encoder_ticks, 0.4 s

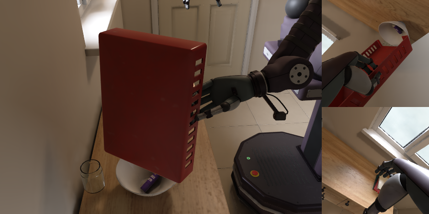R joints -39 3 -6 120 -52 45 61, 528 -80 357, 0 0 -100, 100 0 0, 114, tips 15 -24 137, 21 109 141, 4 109 141, -13 110 136, -28 111 118. L joints 17 18 -22 110 -49 -39 -88, 649 623 303, 76 65 0, -59 69 42, 0, tips 21 -55 131, 27 -68 144, 4 -58 144, -13 -53 137, -27 -51 120. Torso joints 525. Camera 746 1143 694, -1 -82 -57, -100 4 -3
1603,2086,1984,3410,1462,2562,2738,114,15,-24,137,21,109,141,4,109,141,-13,110,136,-28,111,118,2244,2256,1799,3304,1495,1609,1052,0,21,-55,131,27,-68,144,4,-58,144,-13,-53,137,-27,-51,120,525

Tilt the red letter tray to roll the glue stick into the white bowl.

1604,2086,1984,3410,1461,2561,2738,114,15,-24,137,21,109,141,4,109,141,-13,110,136,-28,111,118,2263,2272,1793,3316,1475,1532,1008,0,16,-76,117,25,-57,141,5,-45,138,-12,-46,134,-26,-45,118,525
